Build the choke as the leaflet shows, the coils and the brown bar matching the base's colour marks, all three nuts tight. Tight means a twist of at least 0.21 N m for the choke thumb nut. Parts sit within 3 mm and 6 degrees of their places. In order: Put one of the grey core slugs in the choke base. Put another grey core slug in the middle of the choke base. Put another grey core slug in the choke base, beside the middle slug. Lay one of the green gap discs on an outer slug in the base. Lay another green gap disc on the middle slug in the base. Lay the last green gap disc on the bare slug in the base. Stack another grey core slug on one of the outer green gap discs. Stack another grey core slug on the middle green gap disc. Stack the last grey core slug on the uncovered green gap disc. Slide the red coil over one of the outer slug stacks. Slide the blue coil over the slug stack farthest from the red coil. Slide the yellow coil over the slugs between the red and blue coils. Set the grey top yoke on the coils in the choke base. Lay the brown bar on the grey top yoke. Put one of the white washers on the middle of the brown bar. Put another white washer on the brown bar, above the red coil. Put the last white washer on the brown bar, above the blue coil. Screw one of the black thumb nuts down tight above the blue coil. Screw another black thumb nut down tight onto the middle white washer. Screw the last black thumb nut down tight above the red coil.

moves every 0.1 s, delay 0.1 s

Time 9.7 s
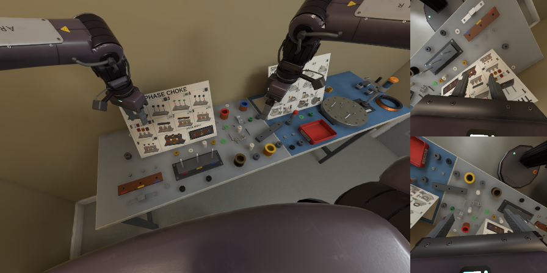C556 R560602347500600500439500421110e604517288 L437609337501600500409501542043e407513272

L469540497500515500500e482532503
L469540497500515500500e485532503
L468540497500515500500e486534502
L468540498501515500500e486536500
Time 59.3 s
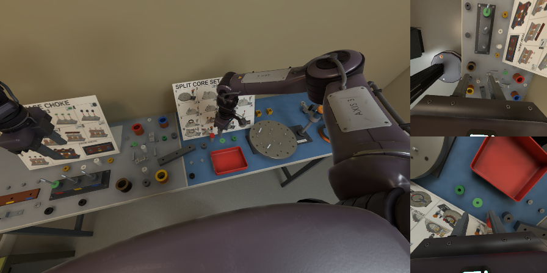C556 R522658361500600499438499422044e570549317 L389601303500600500478500598041e375523231

hold
hold
hold
R501500500 L501500499
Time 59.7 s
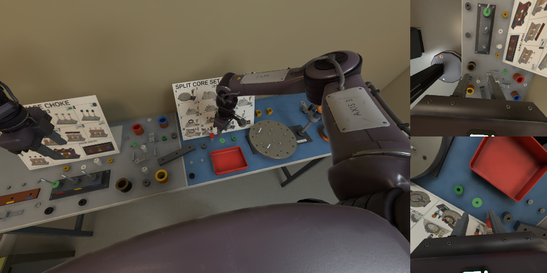C556 R522658361500600500438500422044e569550317 L389601303500600500478500598041e374523231

R503506500
R506516498
R506527498501500500500e492515501
R504536499e486521501
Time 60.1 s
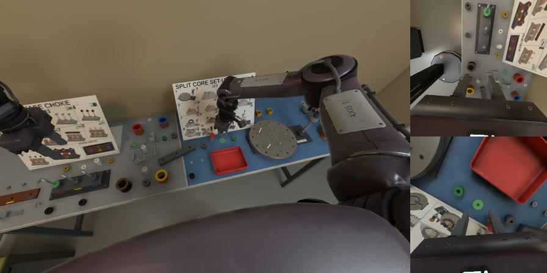C556 R523663361500600500438500422044e569552317 L389602303500600500478500598041e375523231

R502534500e484522501
R501523499
R500510499
R501503498
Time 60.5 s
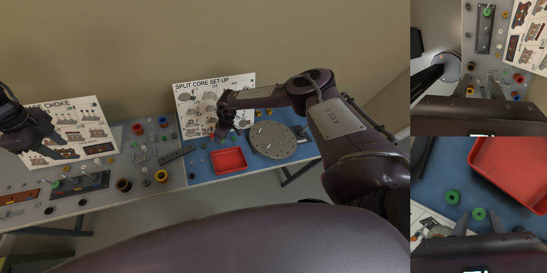C556 R524676361500600500438500422044e564559317 L389602303500600500478500598041e375523231

hold
hold
hold
hold
hold
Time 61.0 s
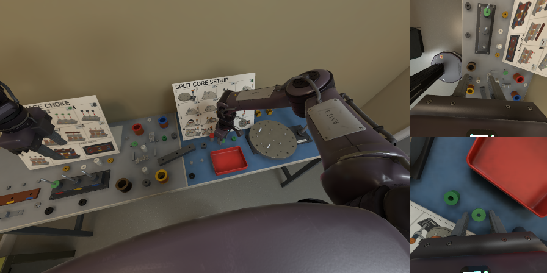C556 R524677361500600500438500422044e564560317 L389602303500600500478500598041e375523231

R503499500
hold
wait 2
R501499499500500500481
hold
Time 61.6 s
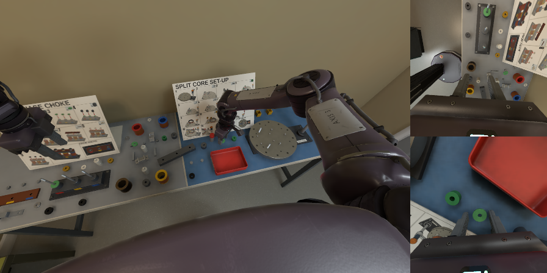C556 R524677361500600500438500422044e564560317 L389602303500600500478500598041e375523231

hold
hold
hold
R501500499
R501497499
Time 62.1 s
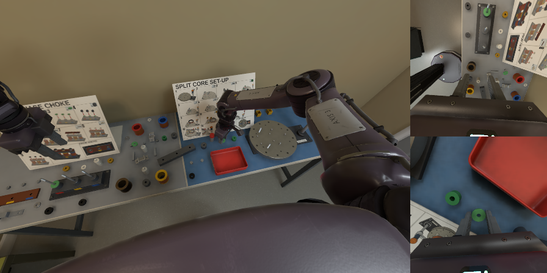C556 R524677361500600500438500422031e564560317 L389602303500600500478500598041e375523231

R501488499500500500493
R501476499
R501463499
R499455497500499500500
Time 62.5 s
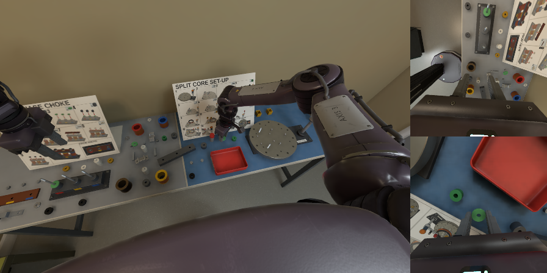C556 R524671361500600501438500422031e567557317 L389602303500600500478500598041e375523231

R491456491499495500500e504474500 Le501499503
R481463483499491500500e498477501
R472475476500488500500e491485501
R465485472500485500500e483490503
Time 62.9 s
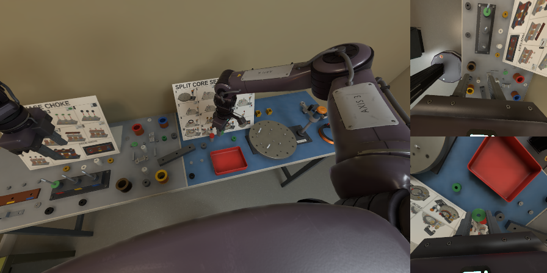C556 R518652356500600501446500416031e570546317 L389602303500600500478500598041e374523231

R463489469499483500500
R462489470500483500500
R463490469500484500500
R463489469500484500500
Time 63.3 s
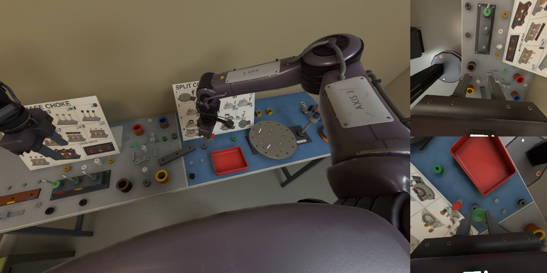C556 R501647343500600500469500405031e563542318 L389603303500600500478500598041e375523231

R463489469500483500500e469493500
R463489470500483500500e468493499
R463488470500484500500e466493497
R463488470499484501500
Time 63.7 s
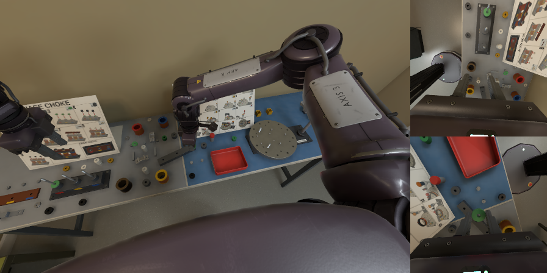C556 R486643332500600501491501400031e551539318 L389602303500600500478500598041e375523231

R464489470499484501500
R466490472500484500500
R473492477500488500500
R483494485500492500500
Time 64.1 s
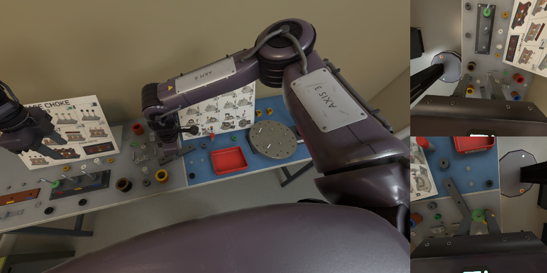C556 R468637317500600500519500402031e537536316 L390601303500600500478500598041e375523231

R493497493
hold
R502499499500500501500
hold
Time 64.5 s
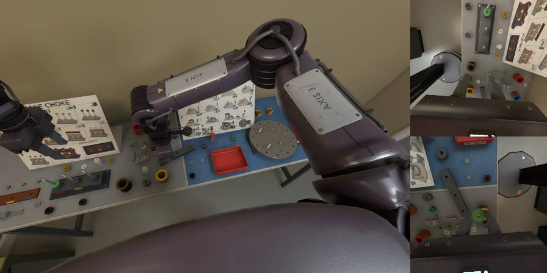C556 R464636315500600500523500403031e532536314 L390601303500600500478500598041e375523231

hold
hold
B500503500
B501509500
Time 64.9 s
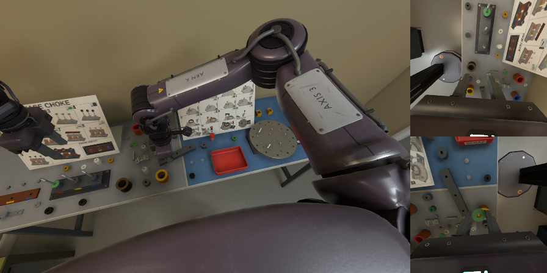C556 R464636315500600500524500403031e532535314 L390601303500600500478500598041e375523231

B502516500
B502523500
B503528500
B504533500
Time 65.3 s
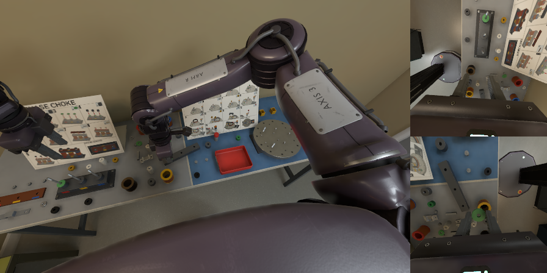C556 R464636315499600500524500403031e533536314 L389601303500600500478500598041e375523231

B504538501
B504543500
B504547500
B505550500
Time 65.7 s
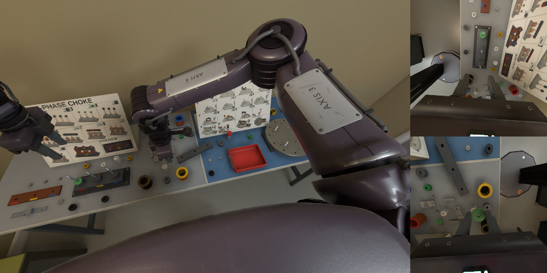C556 R464636315500600500524500403031e532536314 L389601303500600500478500598041e374523231

B505552500
B505554500
B505555500
B506556500
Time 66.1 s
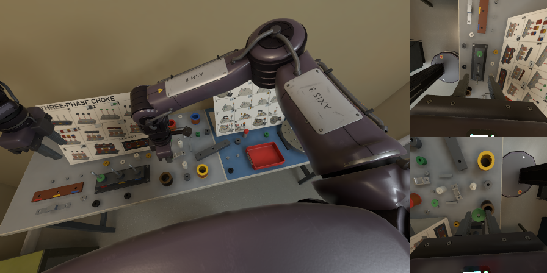C556 R464636315500600500524500403031e532536314 L389602303500600500478500598041e375523231

B506556500
B506555500
B505553501
B505550501
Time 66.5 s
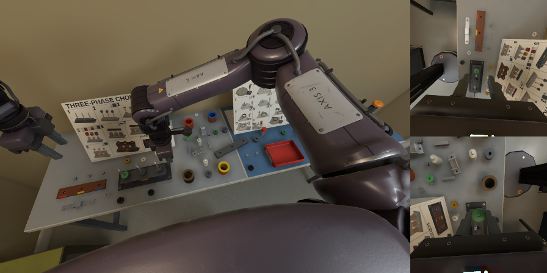C556 R464636315500600500524500403031e536535315 L390602303501600500478500598041e378523232

B505547500
B504543500
B504540500
B504535500
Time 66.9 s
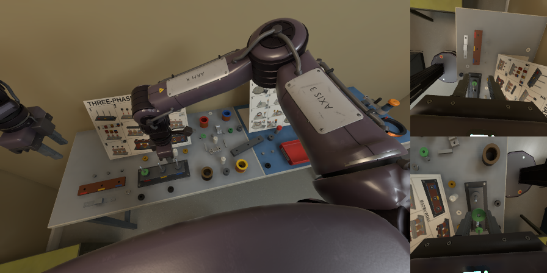C556 R465636315500600500524500403031e536535315 L390601303500600500478500598041e378523232

B503530500
B502524500
B502518500
B501511500
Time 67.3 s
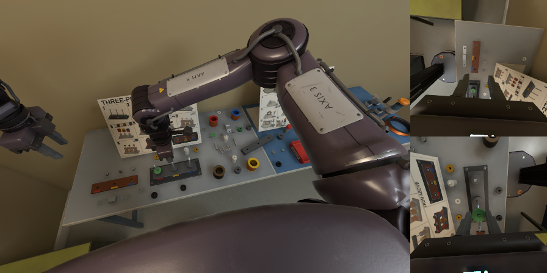C556 R465636315500600500524500403031e535535315 L390602303501600500478500598041e377523232

B500505500
hold
hold
hold
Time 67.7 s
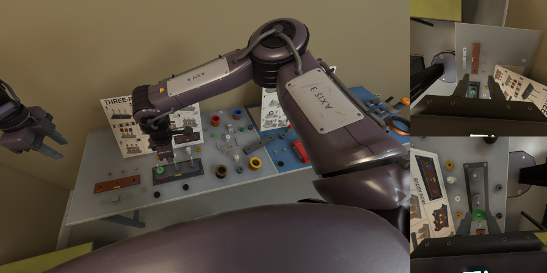C556 R465636315500600500524500403031e533535315 L390601303500600500478500598041e375523232

hold
R502505500
R505511501
R507514502
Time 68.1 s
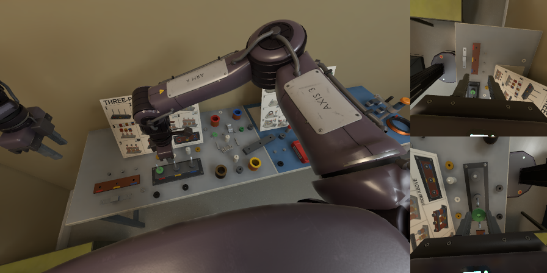C556 R465637315500600500524500403031e533536315 L390602303500600500478500598041e375523231

R507515502
R504512501
R502508499
R501507498
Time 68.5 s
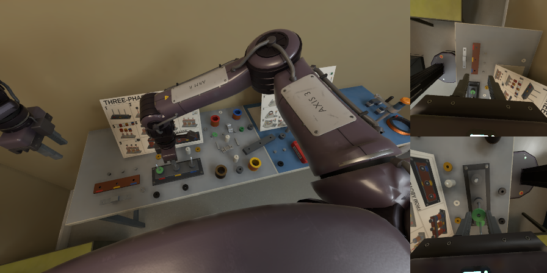C556 R466644316500600500524500403031e533540315 L390601303500600500478500598041e375523231

R501508499
R501512499
R501517499
R501524500
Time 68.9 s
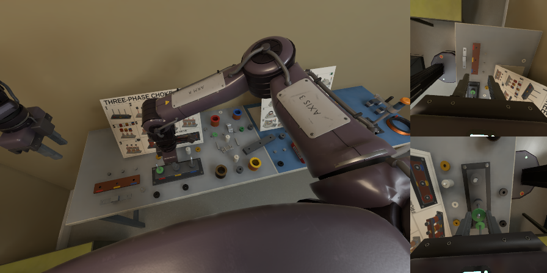C556 R467648316500600500524500403031e532543315 L390601303500600500478500598041e375523231

R501529499
R501525499e491513498
R501519499e492509497
R501511499e495507498
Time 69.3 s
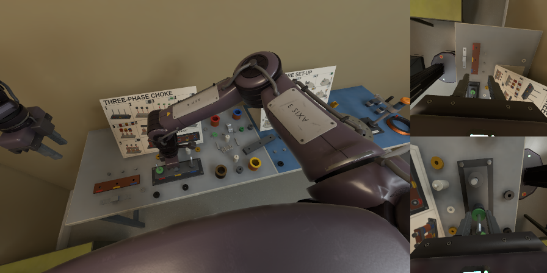C556 R467660316500600500524500403031e529549315 L390601303500600500478500598041e375523231

R501506499500500500510e498506498
hold
hold
hold
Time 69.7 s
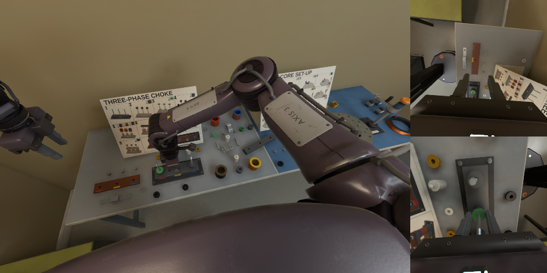C556 R466663316500600500524500403034e528551314 L390601303500600500478500598041e375523231

hold
hold
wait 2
R502488500
R502475500
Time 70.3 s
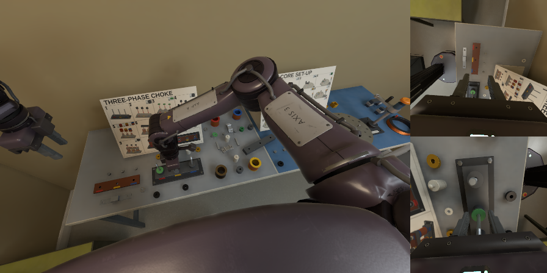C556 R467663316500600499524499403041e528551314 L390601303500600500478500598041e375523231

R501462499
R502454499501500500503
R506455504500499501500e513472501
R512462511499498502500
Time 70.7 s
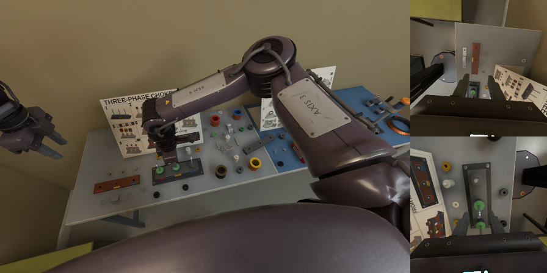C556 R467645316499600500524500403041e533542315 L390601303500600500478500598041e375523231

R521479522499497503500
R529497532499496504500
R533505537498496505500
R534508537498495506500
